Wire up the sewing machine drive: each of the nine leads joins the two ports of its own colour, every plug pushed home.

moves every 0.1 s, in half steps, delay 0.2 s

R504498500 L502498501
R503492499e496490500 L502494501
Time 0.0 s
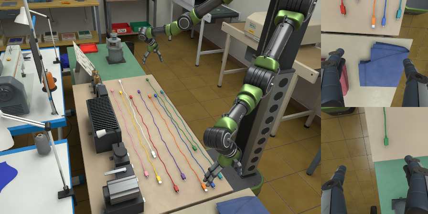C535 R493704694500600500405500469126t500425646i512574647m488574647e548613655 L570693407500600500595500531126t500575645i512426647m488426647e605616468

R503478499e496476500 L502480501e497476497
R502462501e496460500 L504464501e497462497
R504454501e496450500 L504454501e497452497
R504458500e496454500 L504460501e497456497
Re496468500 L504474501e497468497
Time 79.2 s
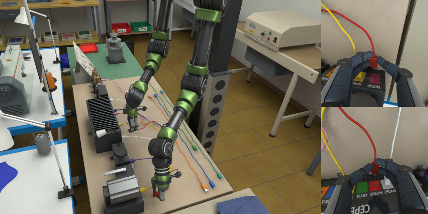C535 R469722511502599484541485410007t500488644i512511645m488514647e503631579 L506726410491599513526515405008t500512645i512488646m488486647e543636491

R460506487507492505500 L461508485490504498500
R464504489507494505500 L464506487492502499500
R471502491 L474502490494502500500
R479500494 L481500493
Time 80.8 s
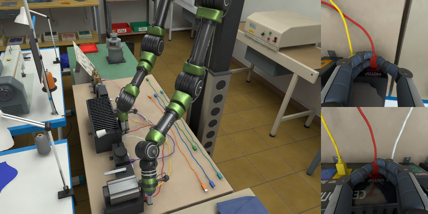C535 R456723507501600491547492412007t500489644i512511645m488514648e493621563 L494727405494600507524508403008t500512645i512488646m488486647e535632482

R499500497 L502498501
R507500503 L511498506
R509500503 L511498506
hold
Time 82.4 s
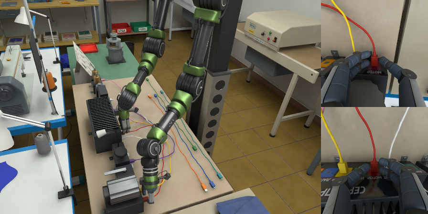C535 R458720507499599489545491411021t500480645i512519646m488518646e496625569 L495724406493600506525508403022t500520646i512482647m488481647e538634487

R548490635500552500500t500498500 L581484534498444499500t500502500
R550502657500562500500 L590496538497434497500
R551508666500566500500 L595502537497430497500
R551510668500568500500 L595504537497428497500
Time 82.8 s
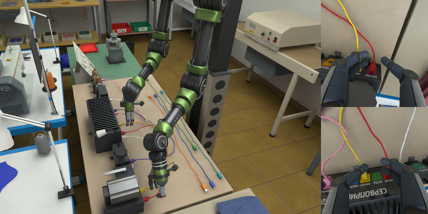C535 R464716522496599489527490404027t500477646i512522646m488521646e503633585 L505720410491600504545507411027t500523646i512479647m488478647e543636494

R551510668500568500500 L595504537497428497500
R551510666501568498500 L595504537499428497500
R551510666501568498500 L595504537499426497500
R551510666503568497500 L595504537499426497500
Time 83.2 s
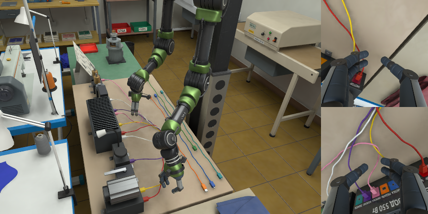C535 R471718548492599491491490401027t500477646i512522646m488522646e512637607 L520721416492600499576506435028t500523646i512479647m488478647e548637500

R551510666503568497500 L595504537497428497500
R549510666505568498500 L595504537497428497500
R549510666505568498500 L595506537497428497500
R550512664507568498500 L595508537499428497500
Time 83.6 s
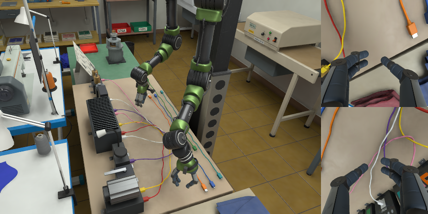C535 R479720574491599495455491411028t500477646i512522646m488522646e524636625 L535722421494600495595505469028t500523646i512479647m488478647e551637505

R551516662507568498500 L594512539499428497500
R547524648507562498500 L586518534499434497500
R543530631507556498500 L574524530499442497500
R534530598505542498500 L557526523499456497500
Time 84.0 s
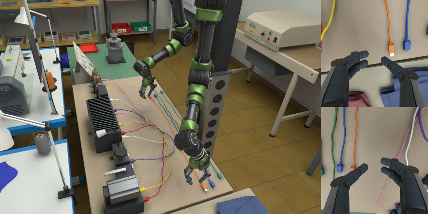C535 R486722600491600501426494433028t500477646i512522646m488522646e541631631 L549723427497600492600504508028t500523646i512479647m488478647e552637508

R524526569505528498500 L539524515499470497500
R511518538504516500500 L522516508501482498500
R505510521
R501504509
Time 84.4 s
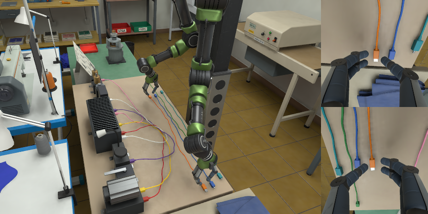C535 R491726615493600505413497451028t500477646i512522646m488522646e553628620 L559727430500600491595503531028t500523646i512479647m488478647e552637509

hold
hold
hold
hold
hold
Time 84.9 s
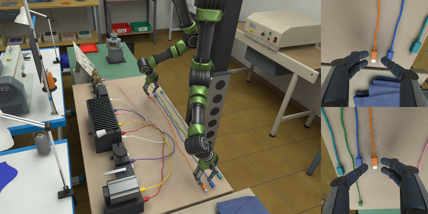C535 R492727617493600506412497453028t500477646i512522646m488522646e554628618 L559728430500600492594502533028t500523646i512479647m488478647e552637508

hold
R498500499 L498500499
hold
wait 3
R500508500 L499506502
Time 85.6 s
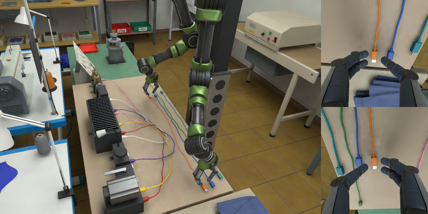C535 R491727616493600506412497453028t500477646i512522646m488522646e553629619 L559728430501600492594502533028t500523646i512479647m488478647e552637507

R500518500498500499500 L499516502497500501500
R500534500 L499530502
R500546500t500505500i500496500m500496500 L499542502t500495500i500504500m500504500
R500544500 L499542502i500505500m500505500
R500536500t500506500i500495500m500495500 L499534502t500494500i500505500m500505500
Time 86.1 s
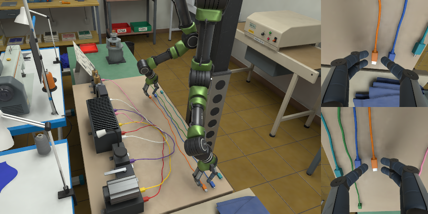C535 R491730616494600506412497453027t500477646i512522646m488522646e552629618 L559731430500600491594503533028t500523646i512479647m488478647e552637507

R502522501t500506500i500495500m500495500 L499520502t500494500i500505500m500505500
R499512502t500506500i500495500m500495500 L500510500t500495500i500505500m500505500
R499506502t500506500i500495500m500495500 Lt500495500i500505500m500505500
Rt500500499i500495500m500501500 Lt500499500i500505500m500501500
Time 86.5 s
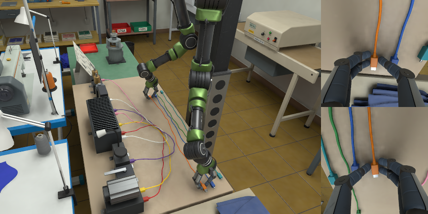C535 R491735616494600506412497453014t500484646i512516646m488516647e549630618 L559736430500600491594503533014t500516646i512485647m488484647e551637504

R498506499500500500500t500499500i500495500m500501500 Li500505500
Rt500502499i500500499m500498499 Lt500496498i500503498m500505498
Rt500507498i500498499m500494498 Lt500491496i500505497m500508497
R500504500t500511496i500495498m500491497 Lt500487495i500507497m500510496
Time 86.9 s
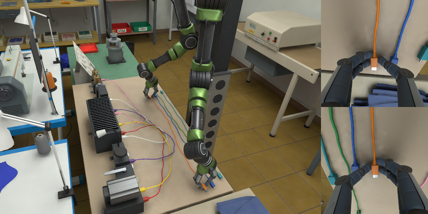C535 R491736616494600506412497453012t500485645i512512647m488516647e549630618 L559735430500600491594503533012t500515646i512488647m488485647e551637504

R498500499t500512496i500493498m500491497 L499500502t500489496m500509497
R500494500m500491497 L499494502
R500484500 L499484502
R499472502i500493497 L499474502
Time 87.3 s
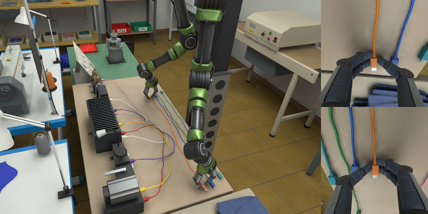C535 R491736616494600506412497453009t500488645i512512646m488515647e549631618 L559736430500600491594503533009t500513645i512488646m488486647e551637504

R499466502 L501464503
R501464503 L502464501
R502474501 L501472503
R502484501
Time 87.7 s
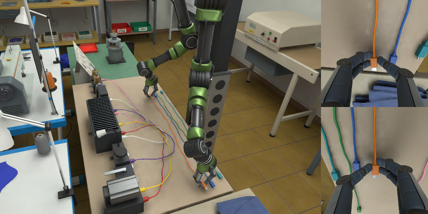C535 R491732616494600506412497453009t500488645i512512646m488515647e550630618 L559732430500600491594503533009t500513645i512488646m488486647e551637506

hold
hold
hold
hold
